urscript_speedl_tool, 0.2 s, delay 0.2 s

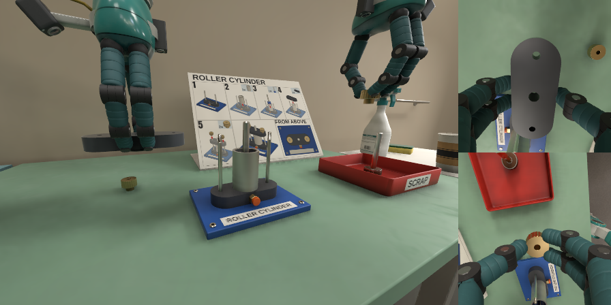R 237 -44 298, 0 100 1, 23 1 -97, 15, tips 0 -16 145, 12 16 146, -12 16 146. L -116 25 214, 0 100 -1, -39 1 92, 40, tips 0 28 145, 12 -29 146, -12 -29 147. Base. Head 1 13. Camera 141, 0 22 98, 100 0 0

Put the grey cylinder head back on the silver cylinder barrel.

speedl(in_tool([0.000, 0.000, 0.000, 0.00, 0.00, 0.00]), a=5) # right
rq_move(255) # right
set_thumb([0.000, 0.000, 0.000]) # right
set_index([0.000, 0.000, 0.000]) # right
set_middle([0.000, 0.000, 0.000]) # right
speedl(in_tool([-0.193, -0.030, -0.080, 0.00, 0.00, 0.00]), a=5) # left
rq_move(204) # left
set_thumb([0.000, 0.000, 0.000]) # left
set_index([0.000, 0.000, 0.000]) # left
set_middle([0.000, 0.000, 0.000]) # left
set_base([0.000, 0.000, 0.00])
set_head([0.00, 0.00])
